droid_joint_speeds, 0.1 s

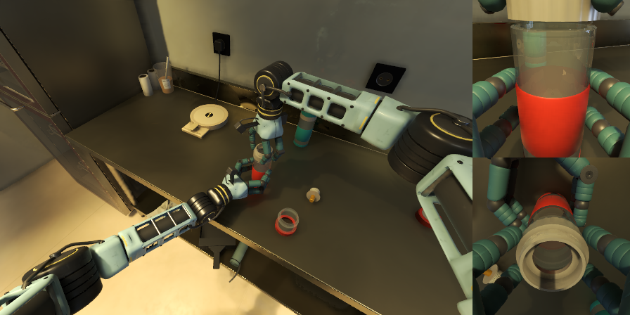R joints 89 25 -88 70 -92 91 -152, 567 -129 152, 0 0 -100, 96 29 0, 48, tips 19 -31 131, 19 33 131, -19 32 131, -19 -31 131. L joints 41 15 -74 69 -144 -16 -82, 565 -122 72, 56 -83 0, -83 -56 0, 50, tips 19 34 131, 19 -32 131, -19 -32 131, -19 34 131. Torso joints 688. Base. Camera 134 -7 589, 69 -6 -72, -9 -100 0

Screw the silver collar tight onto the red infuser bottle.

[0.00, -0.01, 0.00, -0.01, 0.00, 0.00, 0.41, 0.57, 0.000, -0.051, 0.003, 0.000, 0.000, 0.000, 0.000, 0.000, 0.000, 0.000, -0.031, 0.000, 0.00, 0.00, 0.00, 0.00, 0.00, 0.00, 0.00, 0.69, 0.000, 0.000, 0.000, 0.000, 0.000, 0.000, 0.000, 0.000, 0.000, 0.000, 0.000, 0.000, 0.000, 0.000, 0.000, 0.00]
